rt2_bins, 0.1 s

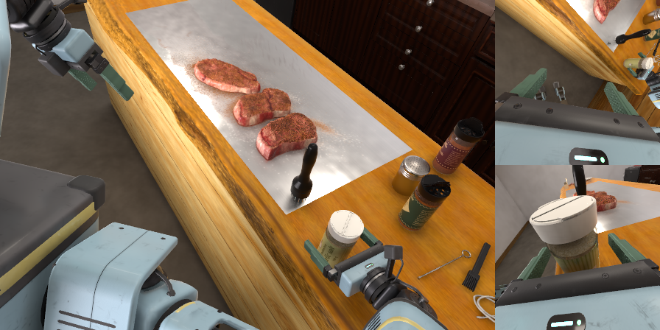R 343 -557 73, 75 63 -21, 64 -76 0, 110. L 393 -71 313, 22 -40 -89, -38 -88 29, 110. Camera -96 -426 743, 65 10 -75, 23 -97 7

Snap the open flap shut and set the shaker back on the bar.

0 122 122 130 128 128 128 2 128 128 128 128 128 128 0
